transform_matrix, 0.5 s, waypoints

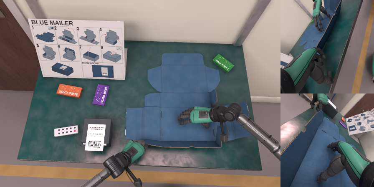R 523 -29 793, 2 3 -100, 16 99 3, 96, tips 16 -15 122, 22 106 124, 3 113 124, -12 107 122, -27 102 104. L 377 228 786, 1 0 -100, -75 66 -1, 28, tips 16 -17 108, 16 -77 108, 6 -43 74, -10 -40 66, -22 -39 60. Base. Camera 210 210 1848, 40 1 -91, 2 -100 0
right matrix: -0.986 0.163 0.016 0.523 0.164 0.986 0.025 -0.029 -0.012 0.028 -1.000 0.793; gripper: 0.096; thumb: 0.016 -0.015 0.122; index: 0.022 0.106 0.124; middle: 0.003 0.113 0.124; ring: -0.012 0.107 0.122; little: -0.027 0.102 0.104
left matrix: -0.662 -0.749 0.010 0.377 -0.749 0.662 0.001 0.228 -0.008 -0.007 -1.000 0.786; gripper: 0.028; thumb: 0.016 -0.017 0.108; index: 0.016 -0.077 0.108; middle: 0.006 -0.043 0.074; ring: -0.010 -0.040 0.066; little: -0.022 -0.039 0.060
base: 0.000 0.000 0.000

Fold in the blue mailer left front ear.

right matrix: -0.987 0.163 -0.010 0.520 0.163 0.987 -0.005 -0.033 0.009 -0.007 -1.000 0.773; gripper: 0.094; thumb: 0.017 -0.006 0.124; middle: 0.004 0.097 0.128; little: -0.028 0.104 0.103
left matrix: -0.847 -0.532 0.009 0.434 -0.532 0.847 -0.003 0.200 -0.006 -0.008 -1.000 0.786; gripper: 0.030; thumb: 0.016 -0.016 0.107; index: 0.015 -0.079 0.108; little: -0.021 -0.039 0.059
